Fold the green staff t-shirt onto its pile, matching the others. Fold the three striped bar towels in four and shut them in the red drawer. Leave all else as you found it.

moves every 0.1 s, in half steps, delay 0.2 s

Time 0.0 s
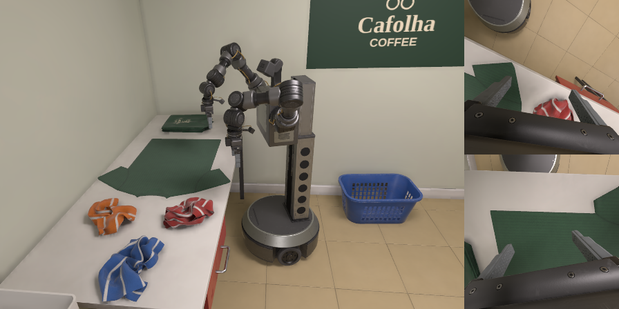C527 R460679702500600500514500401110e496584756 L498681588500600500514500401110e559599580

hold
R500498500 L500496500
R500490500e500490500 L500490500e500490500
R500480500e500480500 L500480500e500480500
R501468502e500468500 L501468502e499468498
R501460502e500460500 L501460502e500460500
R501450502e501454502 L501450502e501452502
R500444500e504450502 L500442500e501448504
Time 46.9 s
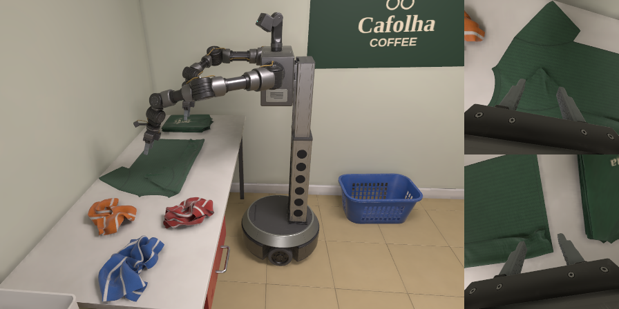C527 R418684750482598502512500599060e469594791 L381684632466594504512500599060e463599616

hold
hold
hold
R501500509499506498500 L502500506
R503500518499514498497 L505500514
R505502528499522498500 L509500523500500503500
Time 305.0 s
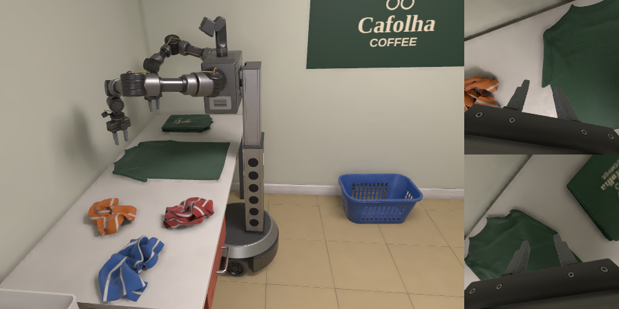C527 R366671755493600505561500579046e402575797 L350671631493600505561500579046e394584585

R480512490506504505500 L549512544498504497500
R475514489507504507497 L561514555498504497500
R469518488509504509500 L574516565498506497500
R468518486508504511500 L580520571498506497497
R468518486508506511500 L581518572498506497500
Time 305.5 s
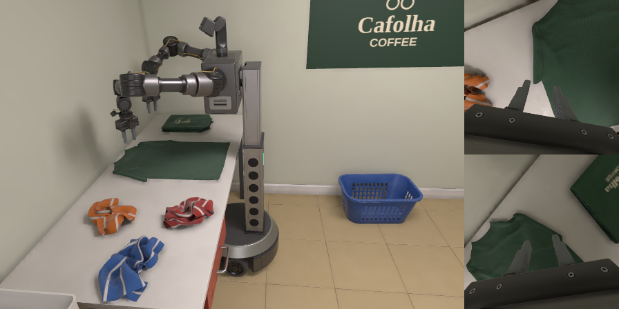C527 R360675752488599511564499577041e399577790 L364674644495600504564500577040e391585588

R468518486508506511497 L583518571498504497500e471506555
R467518484510506510500 L583518571498506497500e469504564
R467520484510504510500 L581520572499506496500e469506574
R467520484510504510500 L581520572498506494500
R468518486508506511497 L579518569497504495496
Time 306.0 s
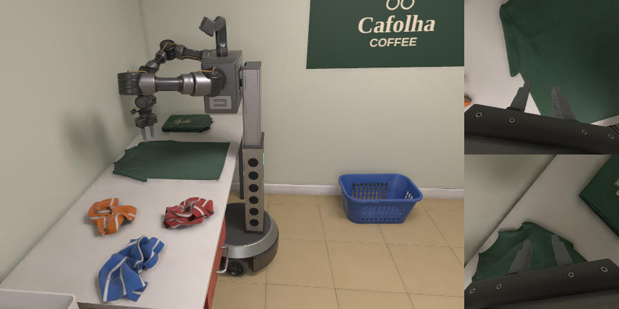C527 R352679748480596519567499574038e396582779 L384679662497600502567500574040e384586603

R471516486508506511500 L574516565498504497500e476494598
R475514489507504510500 L563514558499504498500e482486589
R481508491505502507500 L547510542499504498500e491492573
R487506492503502505500 L535508529
R494504495 L518504514
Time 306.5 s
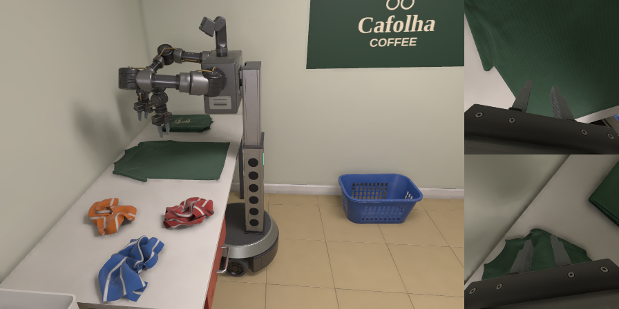C527 R346683745474593526570500571035e394586770 L400683676499600500570501571036e378586625

L506500505
hold
hold
R501500502
hold
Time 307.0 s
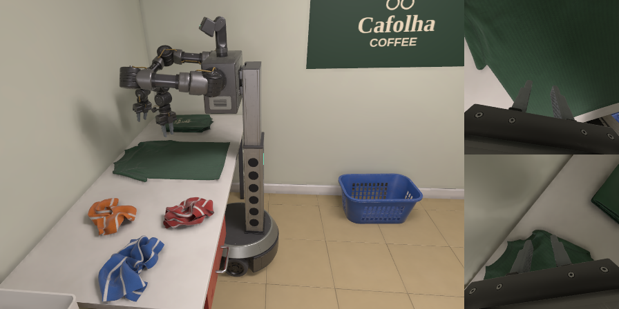C527 R345683745473593526570500571035e394587768 L401683677500600500570500571036e378586628

hold
hold
R501502502
hold
R501500502
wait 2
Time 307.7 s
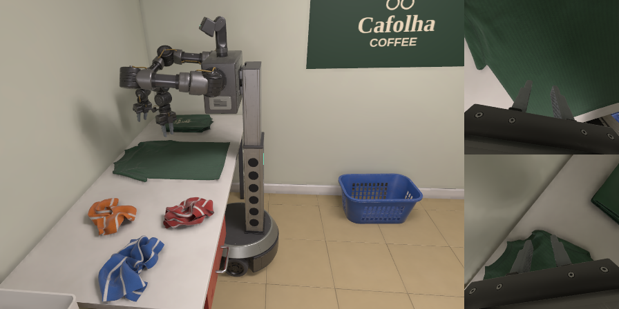C527 R345684745473593526570500571035e394587769 L401683677500600500570500571036e378586628

B496500500
B484500500
B470500500
L509496499500500500500 B462500500
R513490498501500502500 L516494498 B467500500
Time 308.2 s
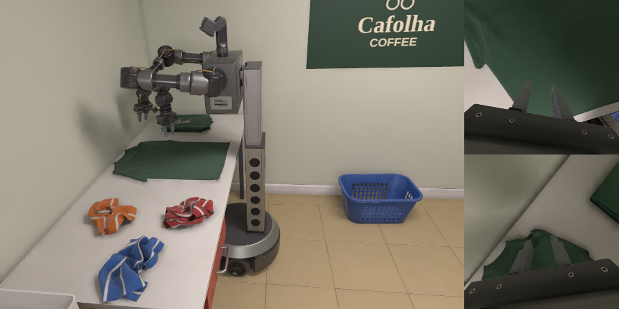C527 R349685745474593526570500571035e400587768 L405684677501600500570500571036e384586628

B481500501
B494500505
B499500516
B498500529
R504498495 L502500496 B495500543
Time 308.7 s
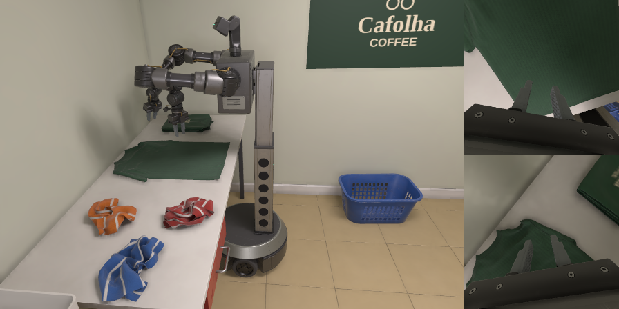C527 R358684740473593526568500573035e408587765 L416684673501600500568500573036e394586624

R515488490 B493500554
L515496494 B491500564
B490499571
R496504501 B489499576
B490499579
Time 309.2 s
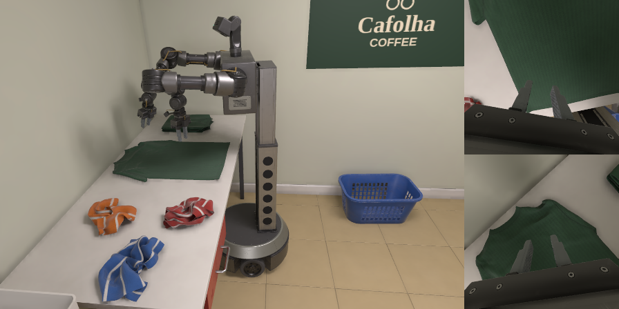C527 R358683709468592520553500585035e400587742 L428683655500600500553500585036e415587602

L500500500 B490499579
L506498498 B490499576
B490499572
B491499565
B492500557
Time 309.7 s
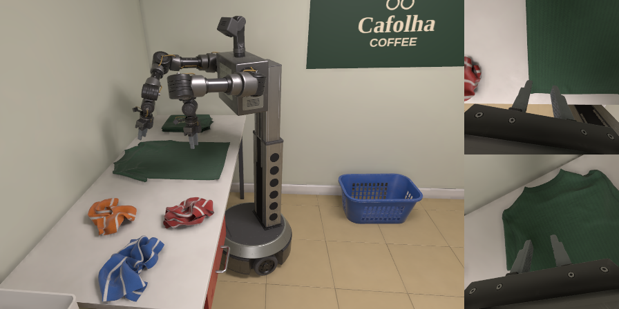C527 R366683666464593511528499596035e397587709 L448683633500600500528500596036e450587579

B494500546
L497500502 B496500534
R500500503 B497500521
R498500504
L498500504
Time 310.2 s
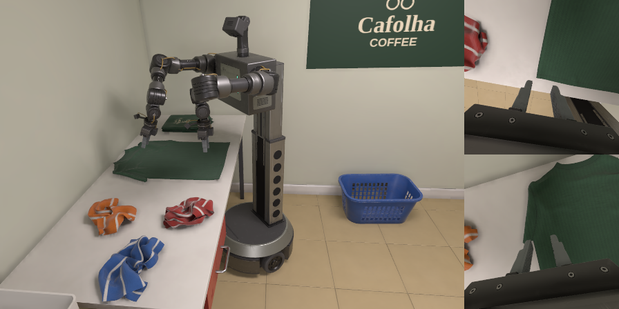C527 R375683643462593505513499599035e400587692 L461683624500600500512500599036e472587571

R496500505
hold
hold
hold
hold
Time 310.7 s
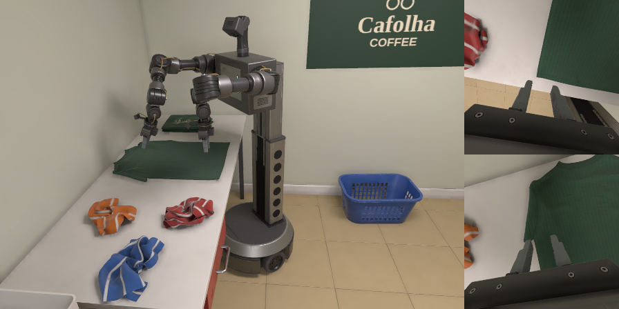C527 R374683644463593505513500599035e399587692 L461683624500600500513500599036e472587571

hold
hold
R490510497500498500500 L503510500
R483522493500494500500 L506524501
R472538488501490502500 L510538500
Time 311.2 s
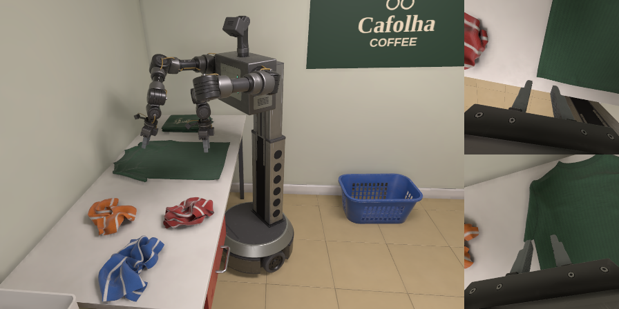C527 R374684644463593505512500599035e399588692 L461684624500600500513500599036e472587571

R464548484500486503500e496550498 L510548500
R458558483500484503500e492568503 L510556500
R454560484498484501500 L513560501
R453560482500484503500e503570500 L514562502500502500500
R453560482500484503500e508570497 L516562501
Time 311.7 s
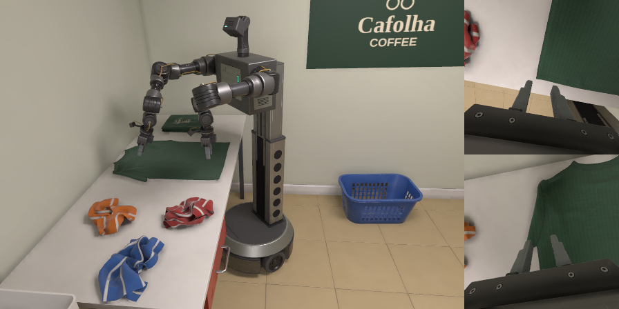C527 R364698640461592500500500600035e399600691 L464698625500600500513500599036e470599571

R458556483500486503500e512566496 L514554500
R463548482498486504500e514554492 L513548501
R472536488500490503500e516542491 L508538501
R480526492498492501500e510534493 L506526501
L503512500
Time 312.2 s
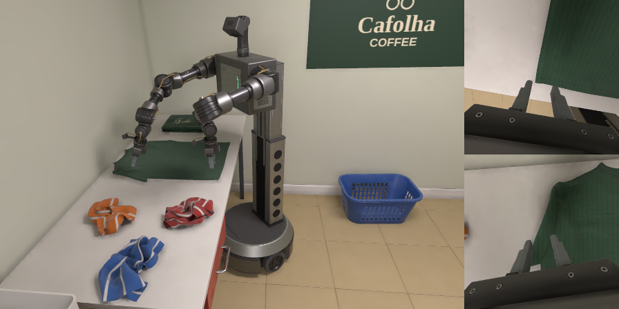C527 R355709637460592496489499599035e402615689 L467709625501600500514500599036e471611571

R496504498
hold
hold
hold
hold
R501508502 L503510500
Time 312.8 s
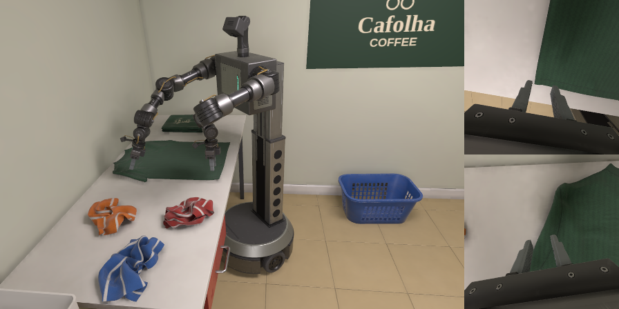C527 R354711636460591495487500599035e403618689 L467711625500600500514500599036e471612571

R501518504 L506520501
R503530508 L508534501
R503536508 L507540503498500501500
R503540508 L508544504
R502536506501500502500 L508540504
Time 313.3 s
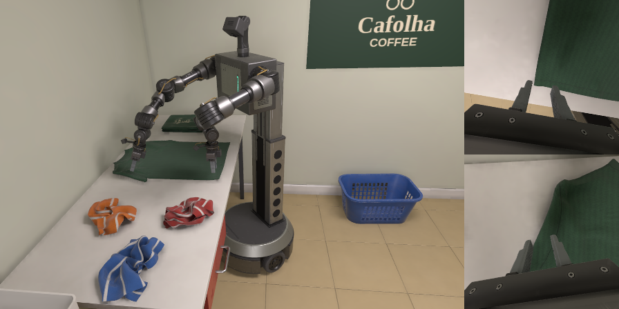C527 R354716637460591495487500599035e404622689 L468717625500600500513500599036e472618572

R502530506 L508534501
R502522503 L506526501
R501520502 L503522500
R501522502 L501522502
R501522502 L500520500
